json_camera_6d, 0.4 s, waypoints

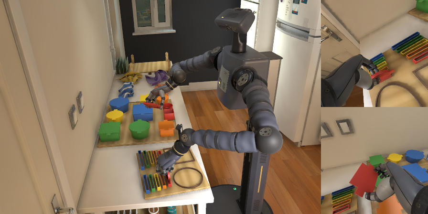R -35 -4 1509, -22 96 -19, -91 -12 40, 68, tips 16 6 125, 21 90 125, 3 90 125, -12 83 122, -27 85 109. L 29 290 1228, 9 80 60, 98 -19 11, 14, tips 15 -32 125, 24 -61 125, 6 -61 125, -10 -41 61, -21 -39 56. Base. Camera 894, -5 -89 -45
{"right": {"position": [-0.035, -0.004, 1.509], "rotation": [-0.361, -0.264, -0.894, -0.907, -0.124, 0.403], "gripper": 0.068, "thumb": [0.016, 0.006, 0.125], "index": [0.021, 0.090, 0.125], "middle": [0.003, 0.090, 0.125], "ring": [-0.012, 0.083, 0.122], "little": [-0.027, 0.085, 0.109]}, "left": {"position": [0.029, 0.290, 1.228], "rotation": [-0.195, -0.575, 0.795, 0.977, -0.186, 0.105], "gripper": 0.014, "thumb": [0.015, -0.032, 0.125], "index": [0.024, -0.061, 0.125], "middle": [0.006, -0.061, 0.125], "ring": [-0.010, -0.041, 0.061], "little": [-0.021, -0.039, 0.056]}, "base": [0.000, 0.000, 0.000]}

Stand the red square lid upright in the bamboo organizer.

{"right": {"position": [-0.044, -0.001, 1.478], "rotation": [-0.380, -0.351, -0.856, -0.879, -0.152, 0.452], "gripper": 0.054, "thumb": [0.020, 0.051, 0.115], "index": [0.020, 0.060, 0.122], "middle": [0.005, 0.075, 0.123], "ring": [-0.012, 0.083, 0.122], "little": [-0.027, 0.085, 0.109]}, "left": {"position": [0.027, 0.259, 1.214], "rotation": [-0.200, -0.571, 0.796, 0.975, -0.192, 0.107], "gripper": 0.015, "thumb": [0.015, -0.031, 0.125], "index": [0.023, -0.063, 0.125], "middle": [0.006, -0.063, 0.125], "ring": [-0.010, -0.041, 0.064], "little": [-0.021, -0.038, 0.058]}, "base": [0.000, 0.000, 0.000]}
